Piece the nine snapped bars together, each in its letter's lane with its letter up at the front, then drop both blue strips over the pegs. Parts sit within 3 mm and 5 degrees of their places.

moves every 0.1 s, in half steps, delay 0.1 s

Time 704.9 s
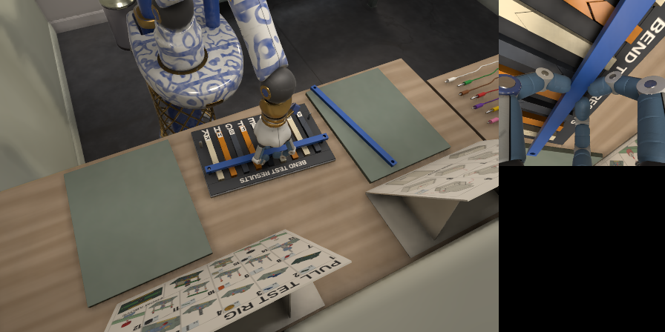C560 R514681360501600494533493406019t500479632i513508631m487509630e476562410

R498512500
R500506500
hold
hold
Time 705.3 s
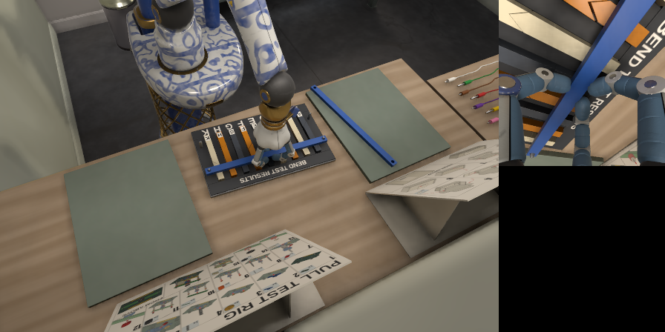C560 R514683361501600494533493406019t500479632i513508631m487509630e477563409

Rt500506496i501497499m499497499
R500496500t500502499i501499500m500499500
Rt500499500i501500500m499500500
R500496500t500498500i501501500m499501500
R500496500t500498500i502501500m498501500
Rt500498500i503501500m497501500
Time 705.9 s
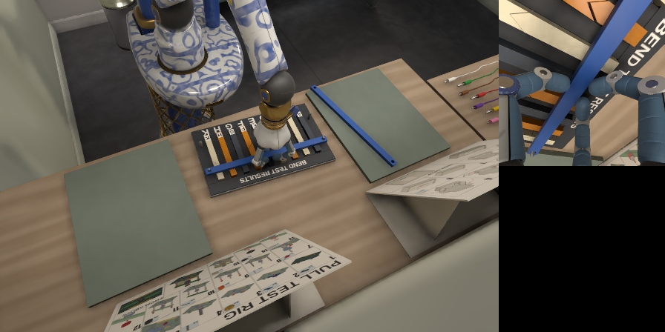C560 R514682360501600494533493406022t500477632i514509631m486509630e477563409

Rt500495500i507504501m494503501
Ri508504501m492504501
Ri507504501m493503501
R498498500i505502501m495502501
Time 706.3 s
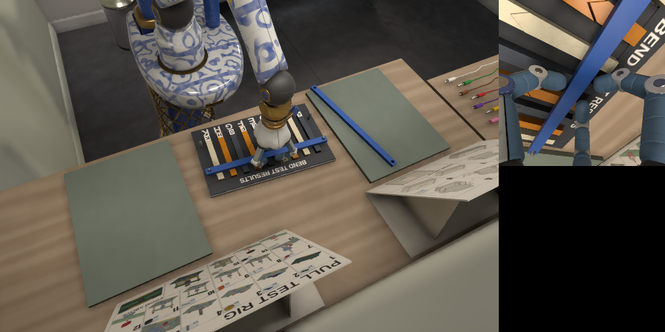C560 R514682360501600494533493406034t500472632i520513632m480512631e477562409

R498488500
R500474500t500500501
R502460502
R509452504500504500500
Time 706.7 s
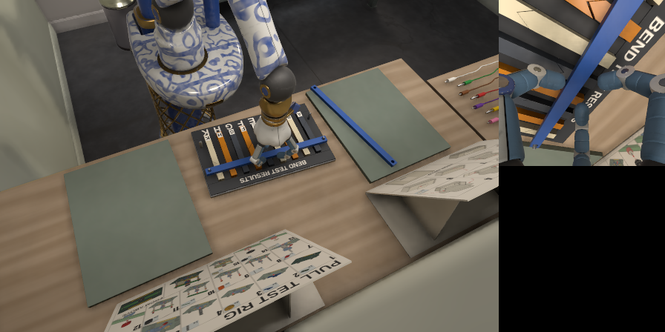C560 R513678361501600493533493406039t500471632i524514632m476514632e475561411

R523458512500514500500
R541470522502526502500
R566484533502540502500
R587494543502550500500
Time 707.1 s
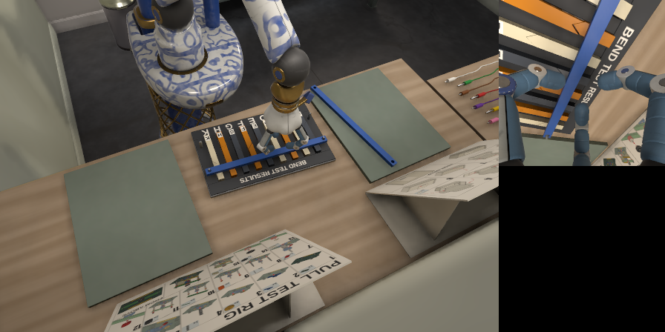C560 R520670364500600494518494402039t500472633i524514632m476514632e476559415

R599500553504558499500
R605500556504562499500
R605502556502564498500
R605502556502564498500
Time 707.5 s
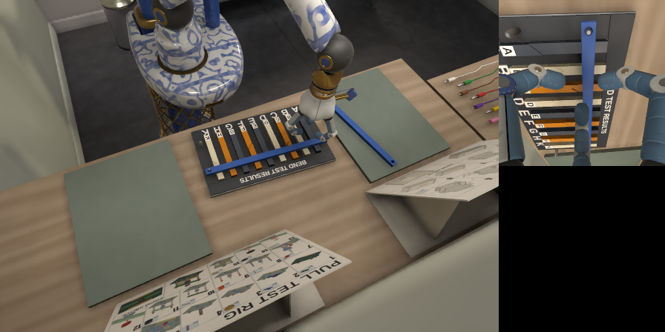C560 R543670376498600497474496404039t500472633i524514632m476514632e488563420

R605502556504564497500
R601504553503562495500
R587512547501554496500
R571520538502544498500
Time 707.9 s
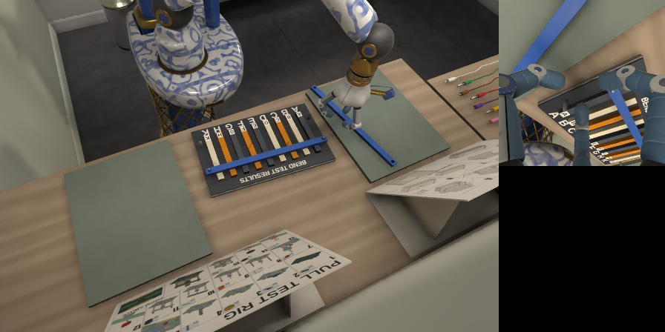C560 R565671388498600499432498427039t500472633i524514632m476514632e502572425

R550520526502532498500
R530516514500518498500
R511508506500508498500
R502502502
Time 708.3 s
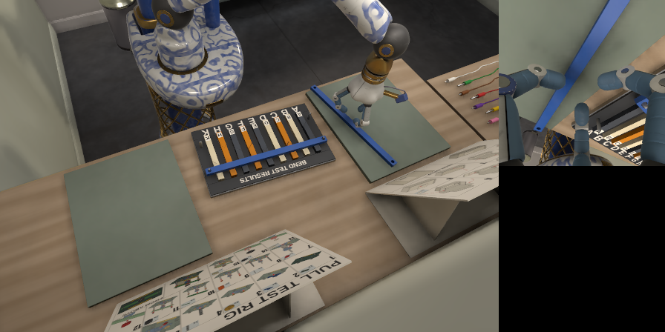C560 R575675394499600500418499442039t500472633i524514632m476514632e510579428

hold
hold
R500526498
R500550498
R500550500
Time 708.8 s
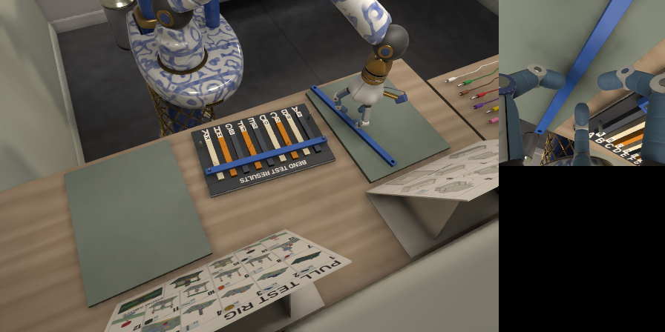C560 R575677394499600500418500442039t500472633i524514632m476514632e511580428

R498540502500498498500
R498526500
R500516500
R500506500
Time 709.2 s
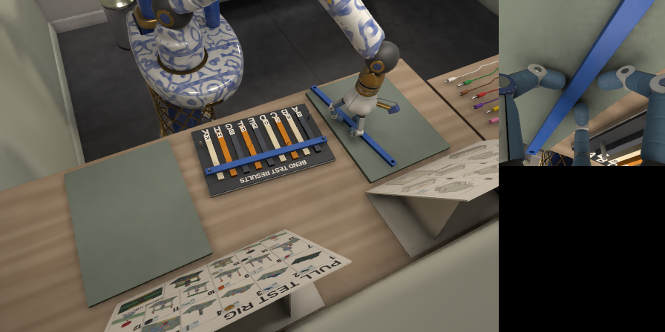C560 R575686394500600500419500442039t500472633i524514632m476514632e513584427

hold
hold
R500502500t500505500i496498500m504498500
R500504500
Rt500505500
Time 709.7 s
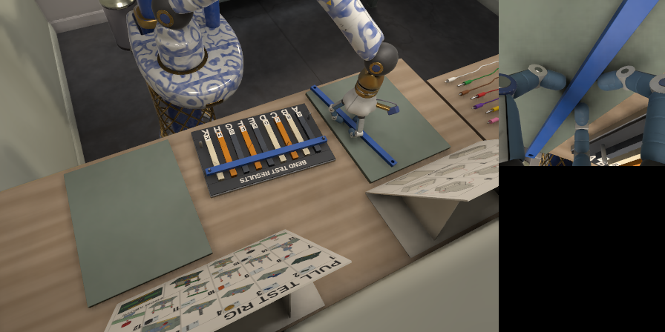C560 R575687394500600500419500442036t500474632i523513632m478513632e513584427

Ri496498501m504498501
Rt500503501i497498501
Rt500503500
Rt500502499i496498498m504498498
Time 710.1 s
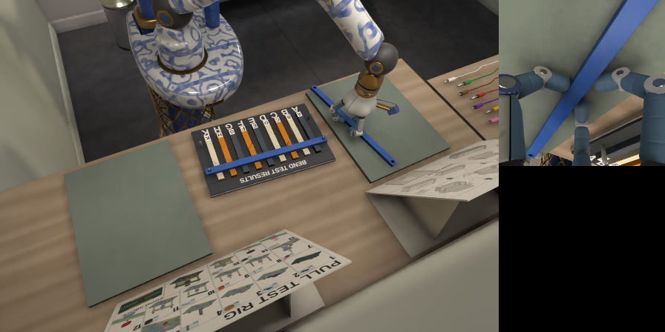C560 R575687394500600500419500442029t500477633i519511633m481511632e513584427

Rt500507495i489494493m511494493
Rt500506496i490494494m510494494
R498500498t500506497i493495496m507495496
R498498498t500506498i498495499m503495499
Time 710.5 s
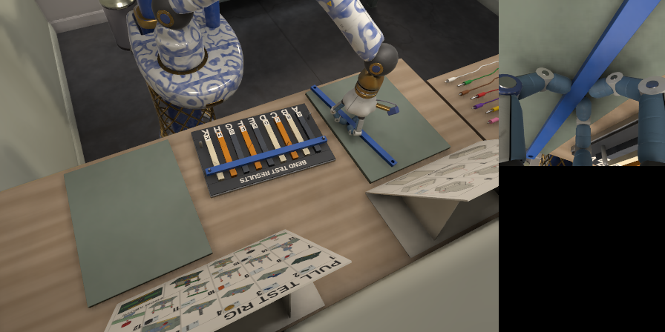C560 R575687394500600500419500442018t500479631i512509629m488509629e513584427

Rm501495500
R500498500i500495499
Rm500495499
Rt500507496
R500498500i500495499m500494498
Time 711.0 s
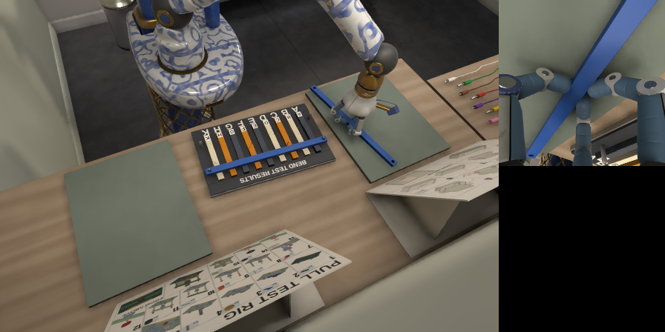C560 R575687394500600500419500442017t500479632i512509630m489509630e513584427

R500492500m499494498
R500480500
R500466500
R498450500i501494498
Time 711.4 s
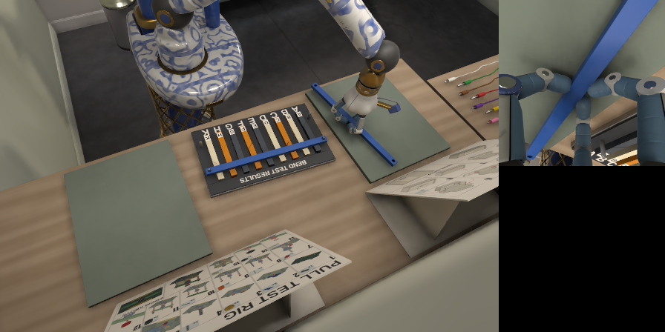C560 R575684394500600500419500442017t500479632i512509630m489509630e512583427

R491440498500496500500
R473448495500486500500
R451462492500474502500
R426478489500460502500i502494499m498494499
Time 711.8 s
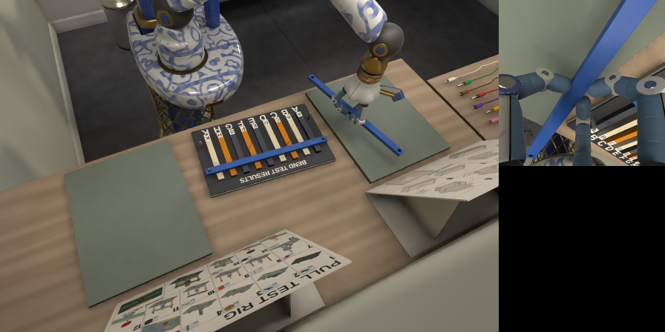C560 R571673393500600500423500436017t500479632i512509630m488509630e508577428

R405490485500450500500
R390496482500442500500
R382498482500436502500t500506497i497497497m503496497
R380498482500436502500
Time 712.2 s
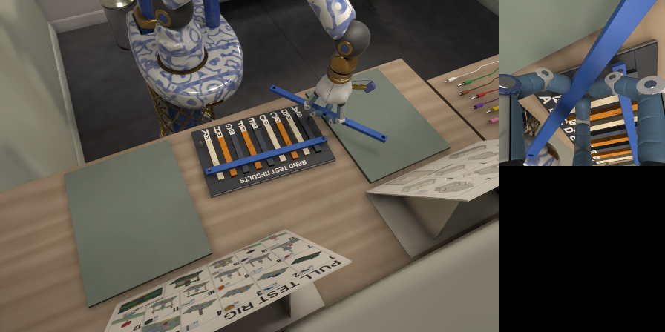C560 R549671389500600499455500411018t500479632i512509630m488509630e494565426

R377498480500436502500
R379500480500436502500
R384502481500438502500
R399504484500446502500
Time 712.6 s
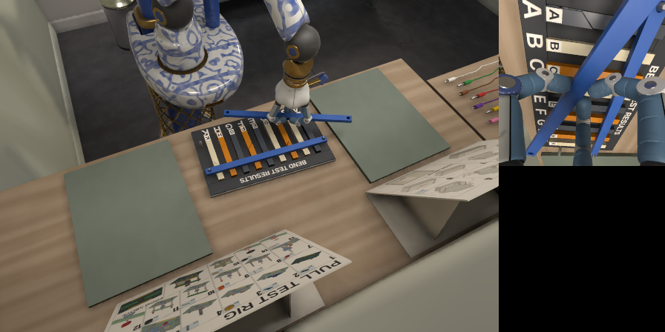C560 R523672385501600499503499400017t500479632i511509630m489509630e478556425

R418508486500456502500
R443510491500468502500
R466508495500482502500
R485502497500492502500
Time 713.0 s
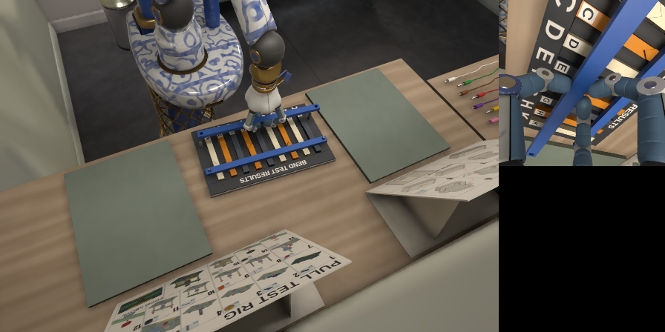C560 R507674382501600499532499405017t500479632i511509630m489509630e468553424

R496500499
hold
Ri499495498
R500500500
R500510502
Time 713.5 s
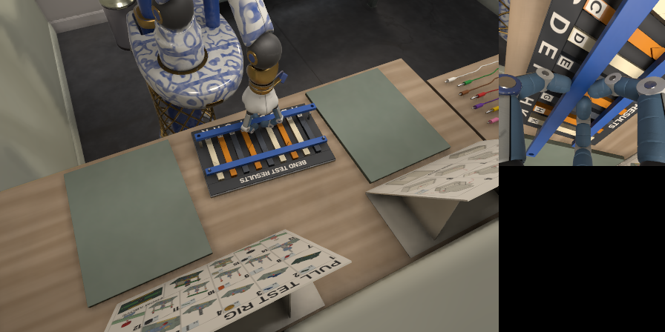C560 R506674382500600499534500406017t500479632i511509630m489509630e468553424

R502522502498500500500i497496498
R502520500
R500512500498500500500
R498510500
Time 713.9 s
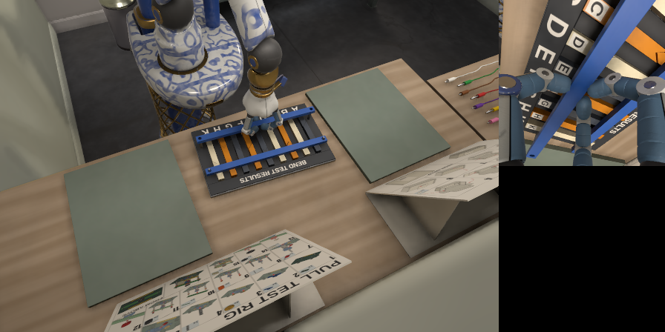C560 R506678382500600499534499406017t500479632i511509630m489509630e470554422

R500512500
R500514500
R500514500
R498512500
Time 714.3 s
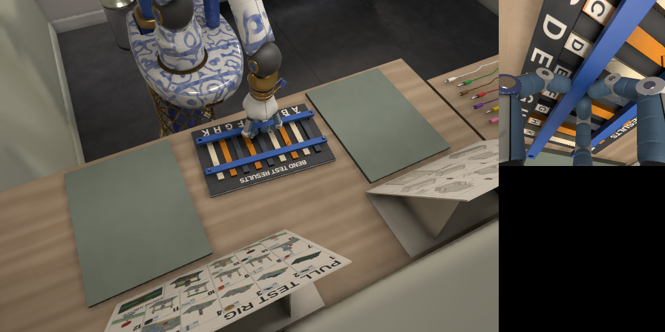C560 R506681382500600498534498406017t500479632i511509630m489509630e471555421

R500512500
hold
hold
hold
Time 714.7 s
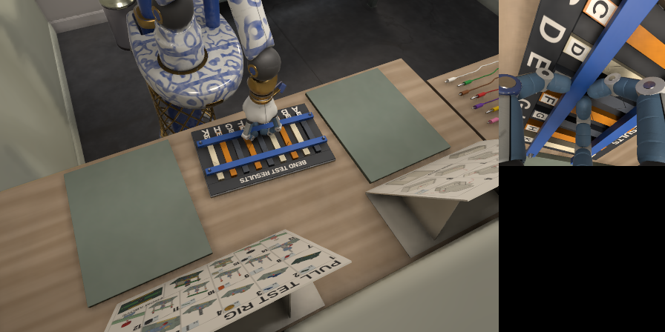C560 R506683382500600498534498406017t500479632i511509630m489509630e473556420

hold
Rt500505498i499497498m502497498
R498496500t500502499i500499499m501499499
Rt500499500i501500500m499500500
R500496500t500499500i501501500m498501500
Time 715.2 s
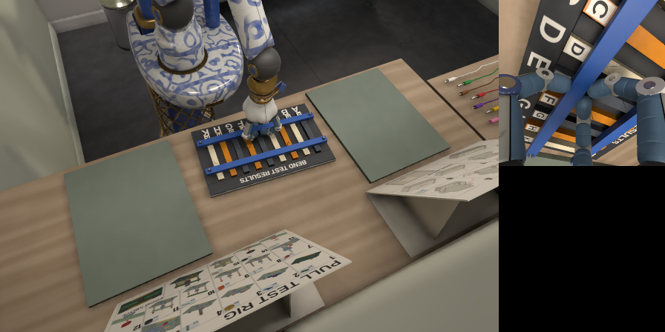C560 R506683382500600498534498406017t500479632i511509630m489509630e473556420

Rt500498499i502501500
Rt500498499i503501500m497501500
Rt500494500i507503501m493503501
Ri510504502m490504502
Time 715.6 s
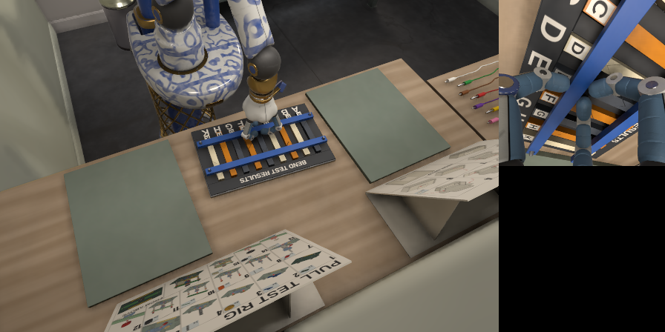C560 R506683382500600498534498406021t500476632i513510630m487510630e472556420

Rt500497501
R500496500t500497501i509503502m491503502
R500484500t500494504i511505506m489505506
R498468502t500490509i513507512m487507512
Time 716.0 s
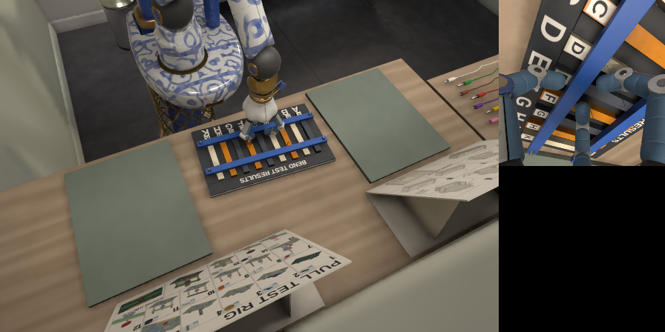C560 R506682382500600498534498406038t500471633i522514632m478514632e472556420

R496442509t500484513i514508513m486508513
R494420520t500482510i514508509m486508509
R487412537t500483505i516509504m484509504
R480414553t500484501i517510501m483510501
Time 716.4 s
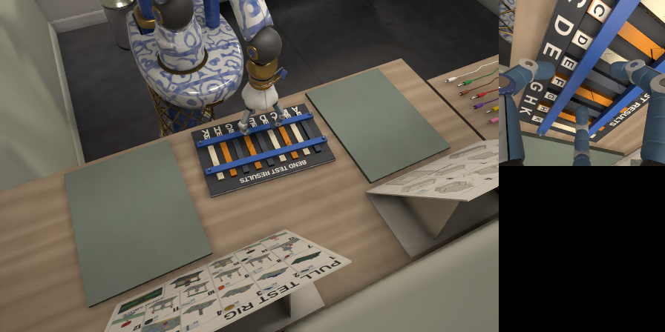C560 R505670384500600498534498406073t500455645i539523645m461522645e465551428

R478424562t500481499i518510500m482510500
R478440564t500482500i517510500m483510500
R482458553t500479500i517509500m483510500
R487474537t500487501i512507500m488507500
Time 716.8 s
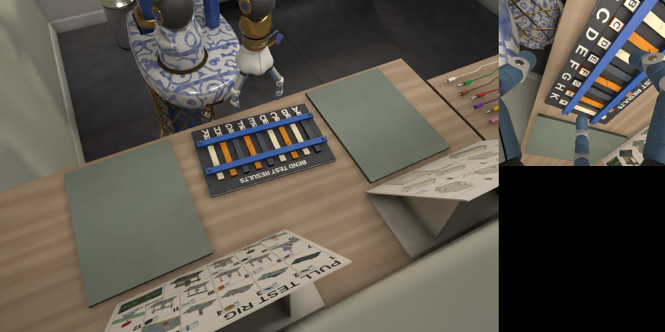C560 R500654397500600497534497406119t500433646i559534647m441534647e450547444

R493488518
Rt500495499
R500500500t500497499
Rt500499499
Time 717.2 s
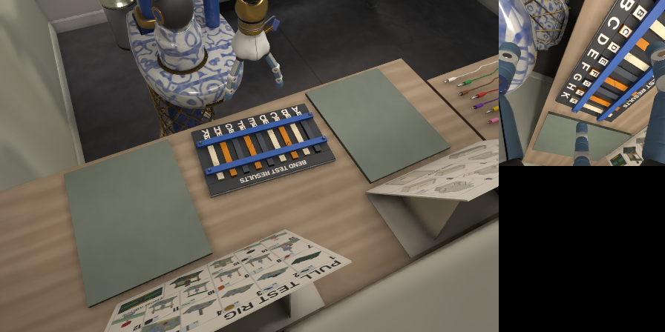C560 R498650402500600498534498406142t500419647i571541646m429541647e445547449

hold
hold
hold
hold
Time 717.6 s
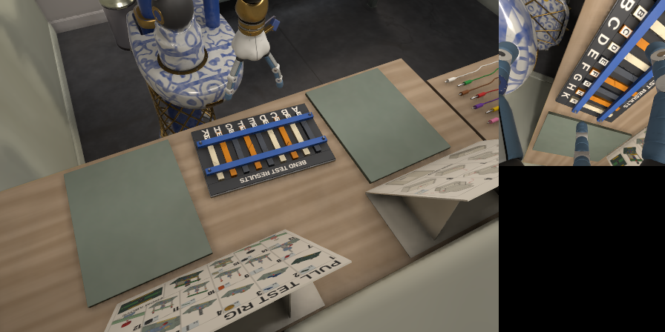C560 R498650402500600498534498406142t500418646i571541647m429541647e445547449

hold
hold
hold
hold
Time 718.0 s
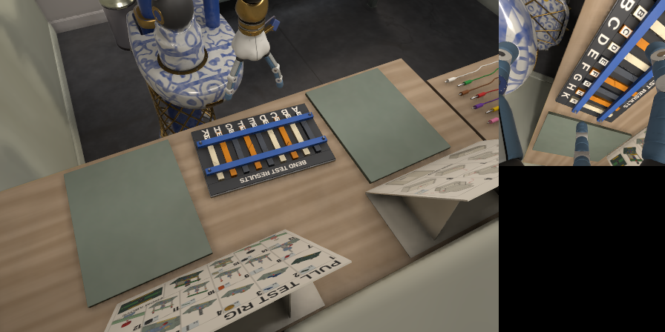C560 R498650402500600498534498406142t500418646i571541647m429541647e445547449

done
